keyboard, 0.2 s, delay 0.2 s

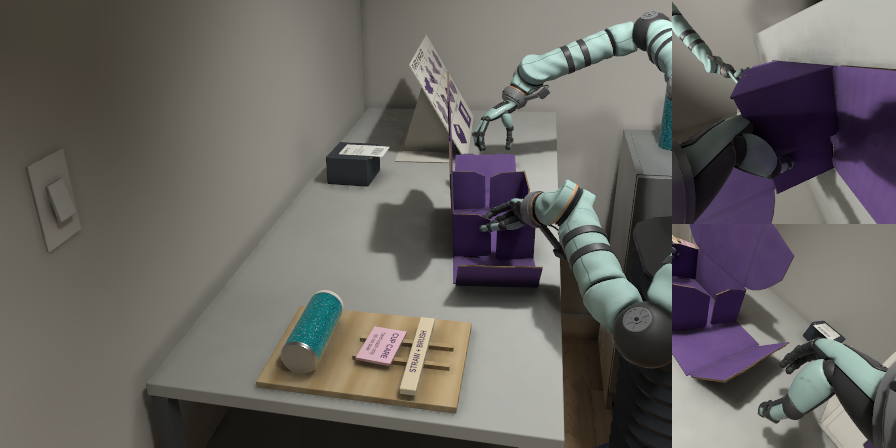R 363 581 1669, -3 95 -30, -99 -8 -13, 52, tips 12 7 104, 17 71 105, 3 72 106. L 257 598 1239, -81 54 24, -24 7 -97, 0, tips 9 -37 103, 17 -46 105, 3 -46 106. Base. Camera 666, -2 42 91, 100 5 0

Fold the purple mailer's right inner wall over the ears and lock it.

R> a2 f20 s18 k3 e1 x1
